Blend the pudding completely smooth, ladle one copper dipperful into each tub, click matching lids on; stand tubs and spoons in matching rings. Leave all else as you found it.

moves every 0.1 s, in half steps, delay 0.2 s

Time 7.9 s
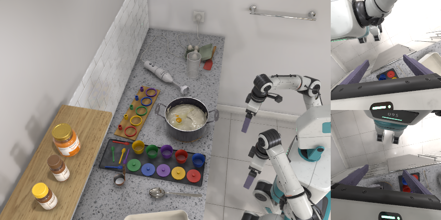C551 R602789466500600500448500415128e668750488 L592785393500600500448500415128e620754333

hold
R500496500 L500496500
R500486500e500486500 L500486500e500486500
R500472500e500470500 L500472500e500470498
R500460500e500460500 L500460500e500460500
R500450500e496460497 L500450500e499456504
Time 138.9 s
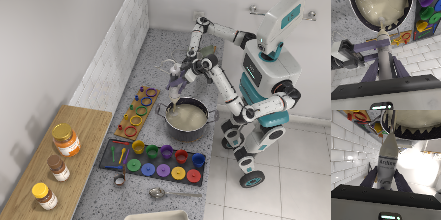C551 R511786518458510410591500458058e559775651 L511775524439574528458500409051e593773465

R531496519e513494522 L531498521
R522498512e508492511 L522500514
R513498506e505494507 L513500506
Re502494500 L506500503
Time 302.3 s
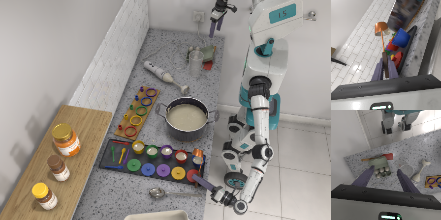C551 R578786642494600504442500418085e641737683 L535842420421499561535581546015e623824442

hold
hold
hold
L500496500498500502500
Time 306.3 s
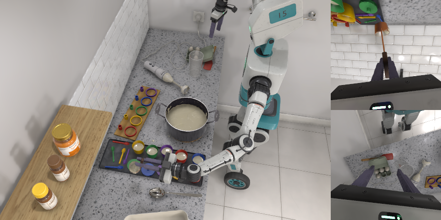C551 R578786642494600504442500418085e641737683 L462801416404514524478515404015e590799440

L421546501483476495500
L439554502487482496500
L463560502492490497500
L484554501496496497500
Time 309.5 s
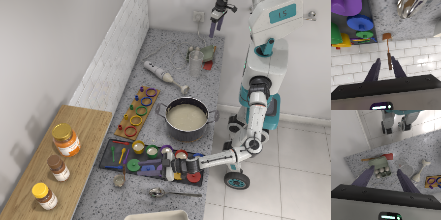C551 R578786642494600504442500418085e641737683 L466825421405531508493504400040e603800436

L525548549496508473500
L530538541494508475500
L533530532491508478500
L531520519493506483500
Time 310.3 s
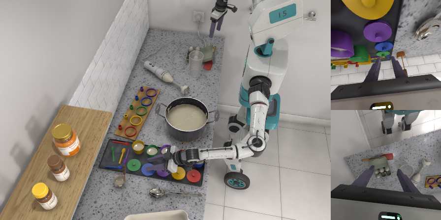C551 R578786642494600504442500418085e641737683 L476838433419557512485500401040e606796434

hold
hold
L498514502
L496528501
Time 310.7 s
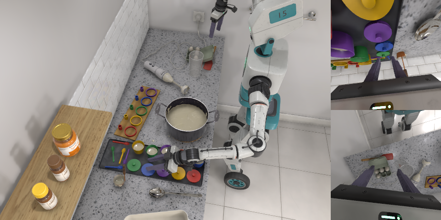C551 R578786642494600504442500418085e641737683 L476838433419557512485500401040e606796434

L492538501
L492542501
L496534501
L498520500e490486500
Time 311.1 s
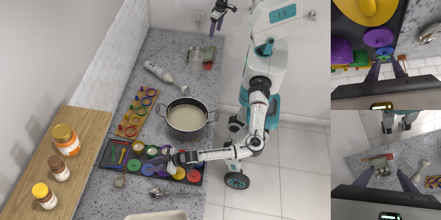C551 R578786642494600504442500418085e641737683 L475846434419557512485500401040e603795435

Le492486499
hold
hold
L500500500500500498460
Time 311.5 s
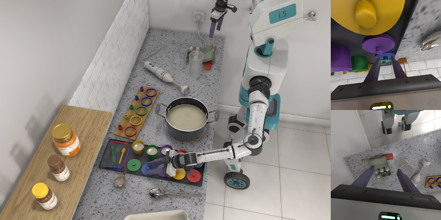C551 R578786642494600504442500418085e641737683 L475848434419557512485500401040e602793435

hold
hold
hold
hold
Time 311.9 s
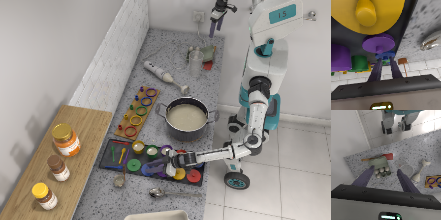C551 R578786642494600504442500418085e641737683 L475848434419558512485500401016e602792435

hold
hold
hold
L502488500
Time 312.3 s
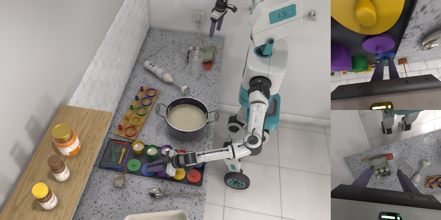C551 R578786642494600504442500418085e641737683 L475848434419558512485500401016e602792435

L508472501500504500500
L528456505500512500500
L550446506500518500500
L576448506500526502500
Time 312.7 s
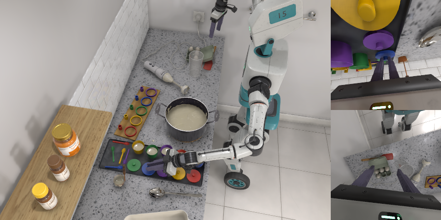C551 R578786642494600504442500418085e641737683 L477843434420558516481500402016e605795434

L594456509500532500500
L602462510500536500500
L604466511500538500500
L605470513502538500500e539520506
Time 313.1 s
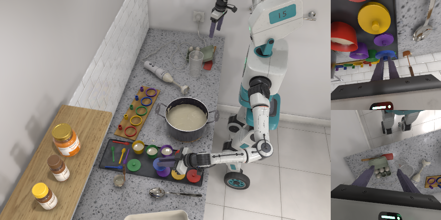C551 R578786642494600504442500418085e641737683 L496833435425558532461499408016e618807435

L607472515502536498500e538512506
L608476520500536498500e536510506
L607478526500538500500e532510505
L602482531500536500500e530508505
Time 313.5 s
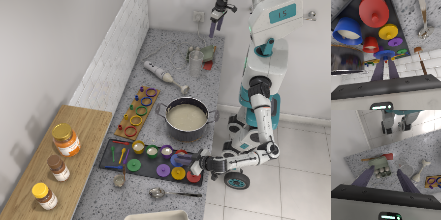C551 R578786642494600504442500418085e641737683 L520827438436558550438500421016e627811436

L594484534500532498500e527508506
L570488528502526498500e517504505
L543494521502518500500e510500502
L518498511
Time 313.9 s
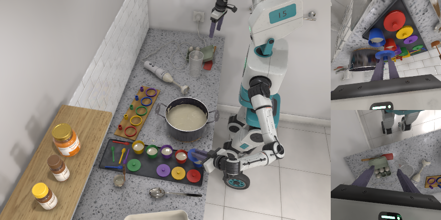C551 R578786642494600504442500418085e641737683 L539823444448558563422499437016e633813438

hold
hold
hold
L500524500
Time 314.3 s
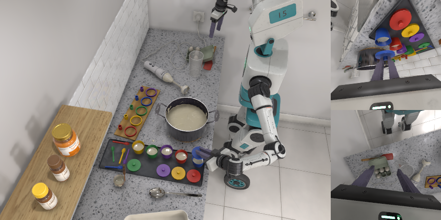C551 R578786642494600504442500418085e641737683 L542823445451557565420500440016e634813438

L502546500
L502558498500500500500
L502560498
L500556500
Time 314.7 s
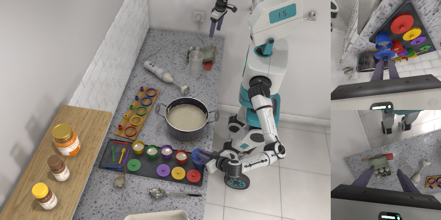C551 R578786642494600504442500418085e641737683 L542831445451557566420500440016e635816439

L500548500
L500544498e506504503
L502548498
L502548500
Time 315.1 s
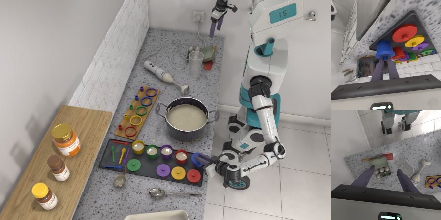C551 R579786642493600504442499418085e641736683 L542838445449554567420498440016e636818441

hold
hold
hold
L500552500
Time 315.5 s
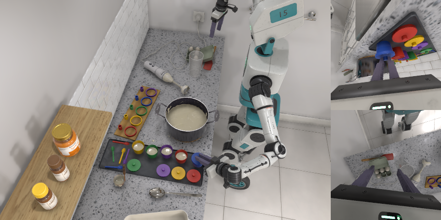C551 R579786643493600504442499418085e641737683 L542838445448553567420497440016e637819441

L500556500
hold
hold
hold
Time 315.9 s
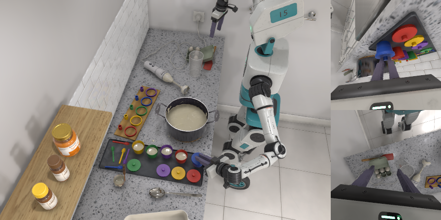C551 R579786643493600504442499418085e641737683 L542838445448553567420497440016e637819441

hold
hold
hold
L500528500
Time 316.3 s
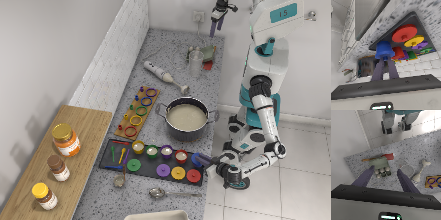C551 R579786643493600504442499418085e641737683 L542838445448553567420497440016e636819441

L502506500492500487524
L502500502
L502500502
hold
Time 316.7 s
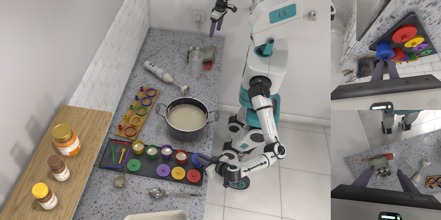C551 R578786642494600504442500418085e641737683 L542838445450556566420499440016e636818441

L500500500
hold
L500498500
L500490500
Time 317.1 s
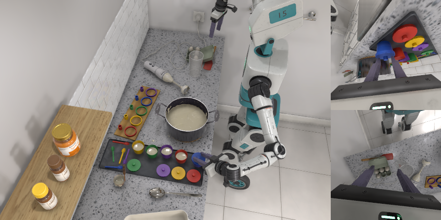C551 R578786642494600504442500418085e641737683 L542838445451558565420499440040e636818440

L498480498
L490472486498496500500
L482470471496490497500
L478484448495482495500
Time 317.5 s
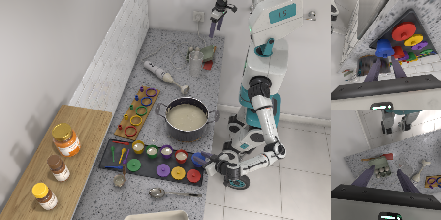C551 R578786642494600504442500418085e641737683 L541833444450558564420499439040e635816439

L475502431495476495500
L479522428495476495500
L488532435495478495500e492506501
L497532455495484495500e497512504
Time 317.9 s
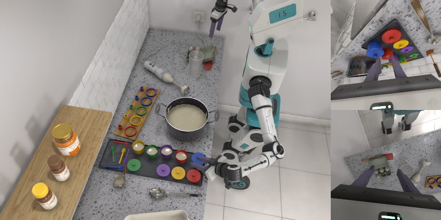C551 R578786642494600504442500418085e641737683 L536833431444562554431500428040e632813438

L500522476496490497500
L502512490498494498500
hold
L500502500500500500500
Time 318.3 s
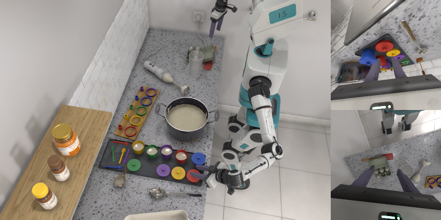C551 R578786642494600504442500418085e641737683 L536838424441565548437500422040e632815438

hold
hold
L498512502
L495526503
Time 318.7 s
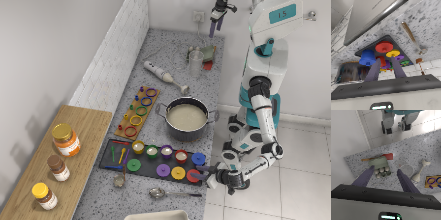C551 R578786642494600504442500418085e641737683 L536838424441565548437500422040e632815438

L495540503
L495544503
L497534504
L498518502
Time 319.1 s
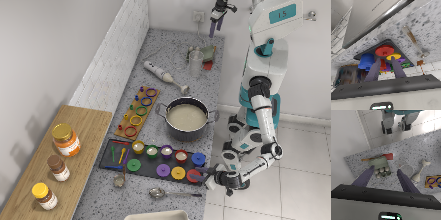C551 R578786642494600504442500418085e641737683 L535846425441565548437500422040e632817439

L498508502
hold
hold
L502500498500500500460
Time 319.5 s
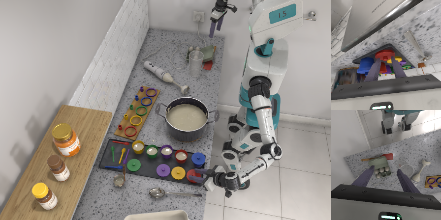C551 R578786642494600504442500418085e641737683 L535848425441565548437500422040e632818440

hold
L500500500
hold
hold
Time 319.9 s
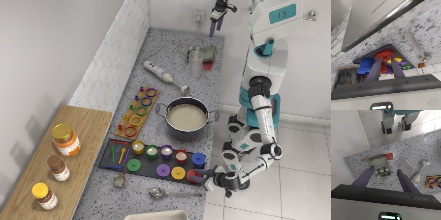C551 R578786642494600504442500418085e641737683 L535848425441565548437500422017e632818440

hold
hold
hold
L498490500
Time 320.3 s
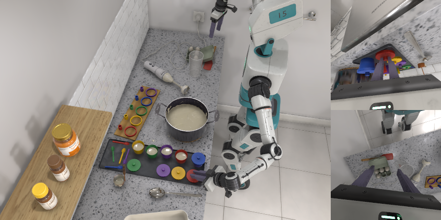C551 R578786642494600504442500418085e641737683 L535848425441565548437500422016e632818440

L494476501
L481460505500504500500
L467450513500508500500
L453446527500512500500e458462483
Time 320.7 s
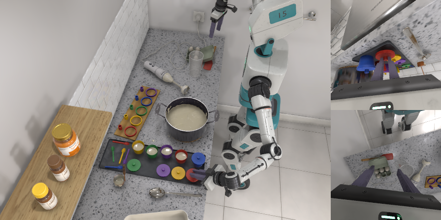C551 R578786642494600504442500418085e641737683 L533844426441565548436500423016e630816439

L447448542500516500500
L454450559500520500500
L466450571500522502500
L480456576500522502500
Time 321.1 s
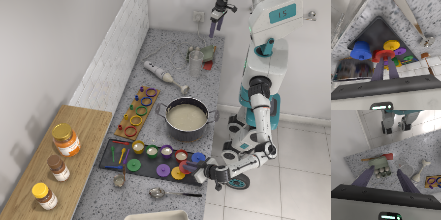C551 R578786642494600504442500418085e641737683 L523832435448565555427500431016e619808435

L490464571500522500500
L495474554502516500500
L498484534502510500500
L501492516
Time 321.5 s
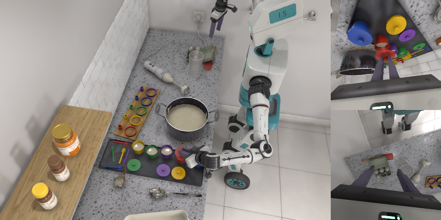C551 R578786642494600504442500418085e641737683 L520824449456565562418499443016e614805435

L501498504500502500500
hold
hold
L498516500e504498499
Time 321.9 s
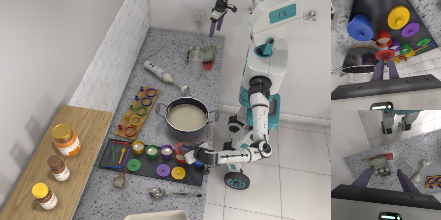C551 R578786642494600504442500418085e641737683 L520823451458565563417500445016e614805435

L498534498e508502499
L498550498e510510502
L500558498e510512502
L500552500
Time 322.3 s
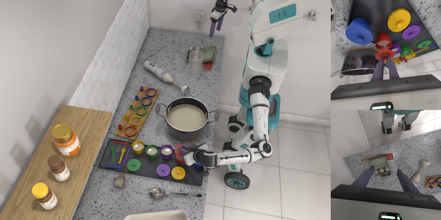C551 R578786642494600504442500418085e641737683 L519830451458565563417500445016e615806435

L500542500
L500538500
L500544498
L501550496
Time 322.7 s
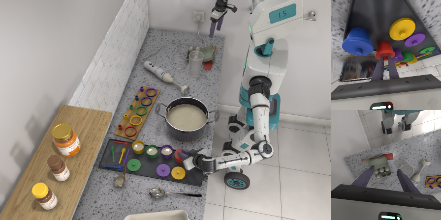C551 R579786642494600504442499418085e641737683 L519838452457564564417499445016e617808436

L500554498
L500556498
hold
hold
